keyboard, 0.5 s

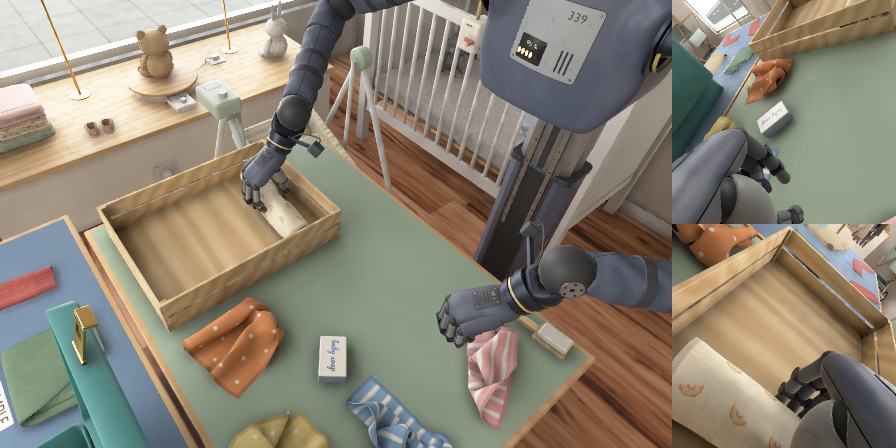R -132 760 788, 5 100 4, -78 7 -62, 43, tips 17 6 124, 21 64 126, 3 63 126, -13 61 122, -27 58 109. L 232 697 418, 0 100 0, 100 0 -5, 13, tips 15 -27 124, 15 -67 125, 6 -43 74, -10 -40 66, -21 -39 59. Base. Camera 1604, 2 72 69, 100 -3 0

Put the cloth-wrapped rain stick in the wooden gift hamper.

R> d3 f2 w3 i2 l2 x15 L> x1
